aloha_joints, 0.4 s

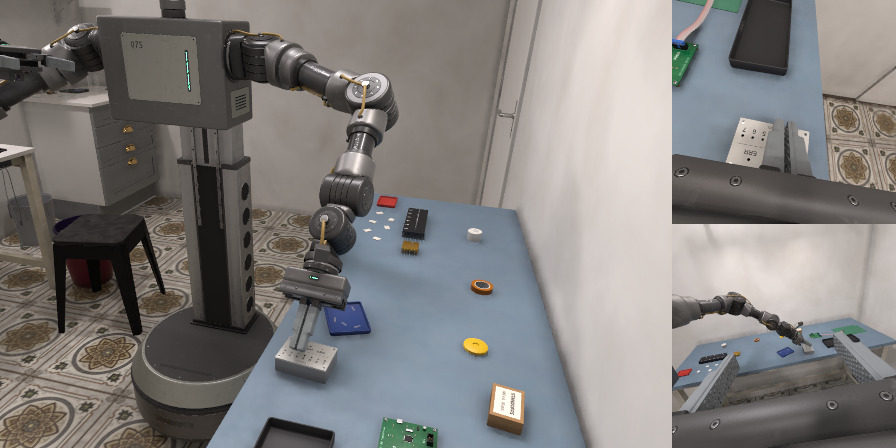R joints 50 37 -18 134 -57 7 -93, 435 -72 439, 16 99 -7, 98 -15 11, 110. L joints 77 62 -116 73 -4 -5 -81, 666 550 57, 75 -6 -66, -9 -100 -1, 3. Torso joints 760. Camera 1260 738 549, -89 -20 -40, -24 97 4
[1.335, 1.079, -2.017, 1.280, -0.067, -0.080, -1.418, 0.02, 0.877, 0.646, -0.308, 2.339, -0.990, 0.114, -1.624, 1.00, 0.760]

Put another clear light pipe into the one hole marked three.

[1.301, 1.106, -2.012, 1.320, 0.005, -0.104, -1.433, 0.00, 0.878, 0.646, -0.308, 2.340, -0.990, 0.113, -1.622, 1.00, 0.760]
